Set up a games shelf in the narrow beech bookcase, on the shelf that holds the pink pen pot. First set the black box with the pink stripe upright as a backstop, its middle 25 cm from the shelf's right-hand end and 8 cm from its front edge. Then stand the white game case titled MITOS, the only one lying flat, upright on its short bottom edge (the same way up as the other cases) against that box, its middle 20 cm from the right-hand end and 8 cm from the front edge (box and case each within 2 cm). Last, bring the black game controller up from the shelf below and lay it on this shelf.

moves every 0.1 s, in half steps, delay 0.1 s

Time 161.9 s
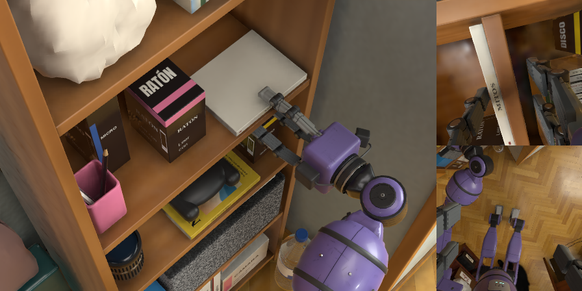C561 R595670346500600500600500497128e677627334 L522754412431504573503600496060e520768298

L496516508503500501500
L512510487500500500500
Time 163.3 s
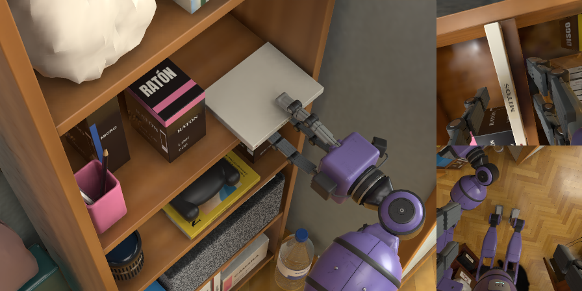C561 R595670346500600500600500497128e677627334 L529749406432500573500600500060e522770295

L500502500500500500460
hold
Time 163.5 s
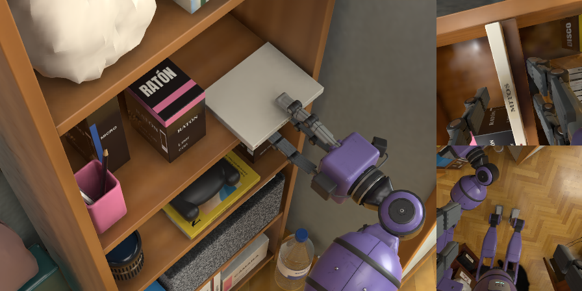C561 R595670346500600500600500497128e677627334 L529749406432500573500600500056e522770295

L500500500500500500462
hold
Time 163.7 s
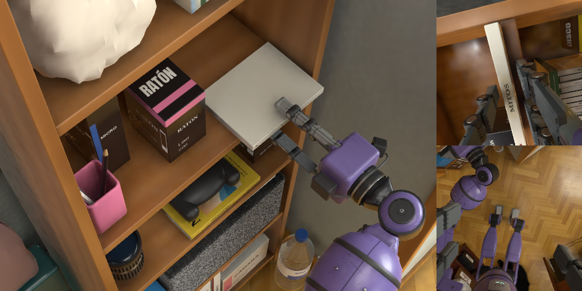C561 R595670346500600500600500497128e677627334 L529750406432500573500600500023e522770295

hold
hold
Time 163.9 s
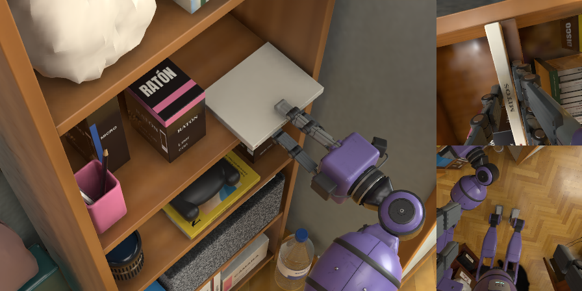C561 R595670346500600500600500497128e677627334 L529750406432500573500600500020e522770295

hold
hold
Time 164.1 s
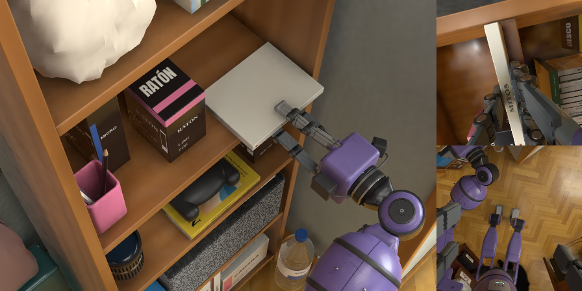C561 R595670346500600500600500497128e677627334 L529750406432500573500600500015e522770295

hold
L500500500500500500496
hold
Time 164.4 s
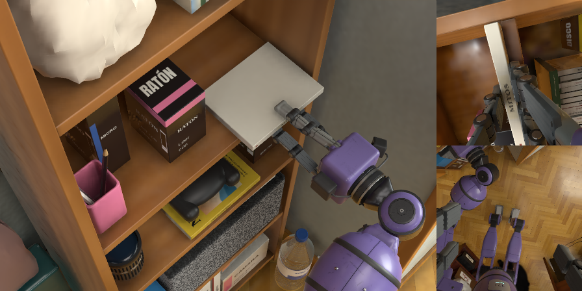C561 R595670346500600500600500497128e677627334 L529750406432500573500600500015e522770295

hold
L494478494506500494500
L488458489512500487500
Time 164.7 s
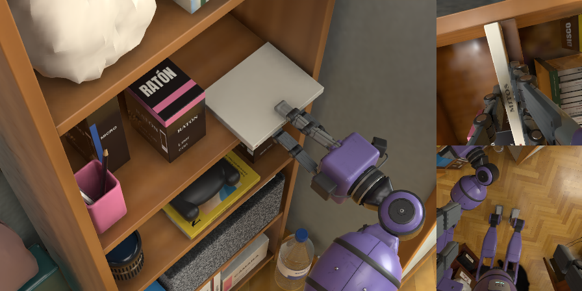C561 R595670346500600500600500497128e677627334 L529750406432500573500600500014e522770295

L487458492519500481500e494498500
L488468496524500477500
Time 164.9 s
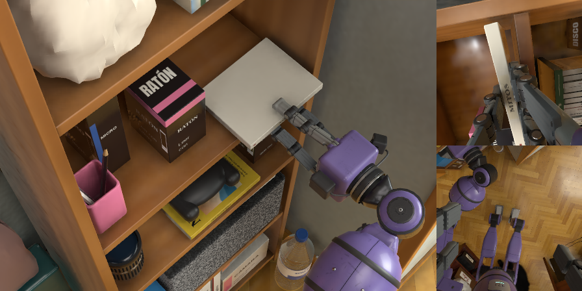C561 R595670346500600500600500497128e677627334 L528745405432500573505600504014e521770295

L487472498523500475500
L489476498523500475500
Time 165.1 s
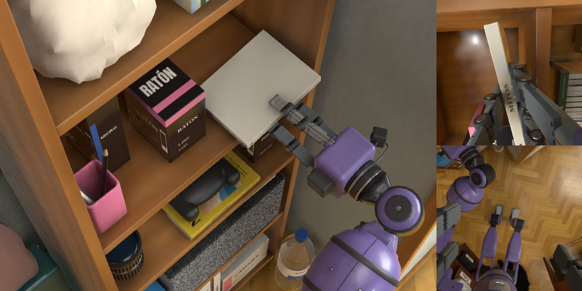C561 R595670346500600500600500497128e677627334 L526741404432500573514598513014e521770295

L489478498526500476500
L489478498526500476500
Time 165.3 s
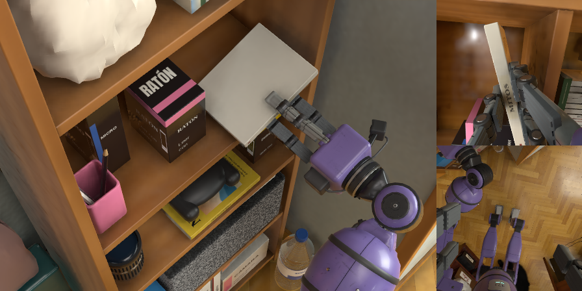C561 R595670346500600500600500497128e677627334 L525739404432501573524595522014e522770295

L487478498523500475500
L487478498523500475500
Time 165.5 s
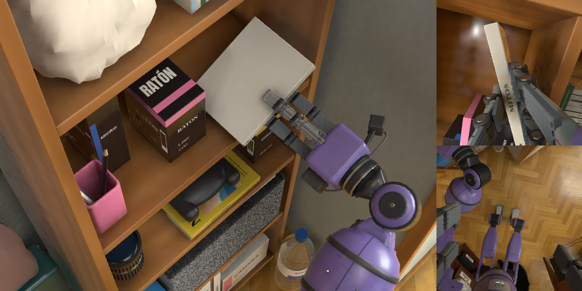C561 R595670346500600500600500497128e677627334 L524736404432500573533589531014e523771294

L486480496524500477500
L485482495524500477500e502502495
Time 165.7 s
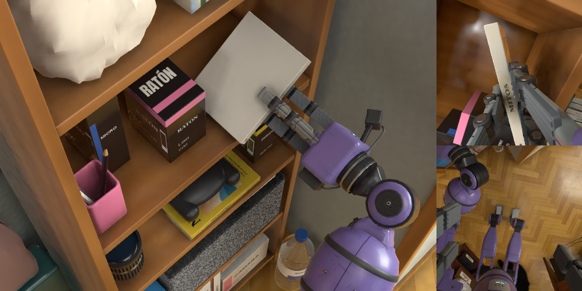C561 R595670346500600500600500497128e677627334 L522734403432500573542582538014e525772294

L483484495525500474500
L483484495525500474500
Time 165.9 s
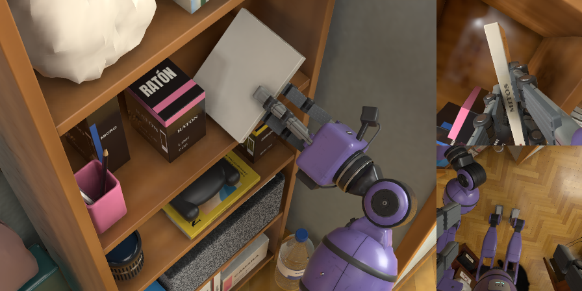C561 R595670346500600500600500497128e677627334 L520732403432500573549574545014e525772293

L481488494524500477500
L478490493524500477500
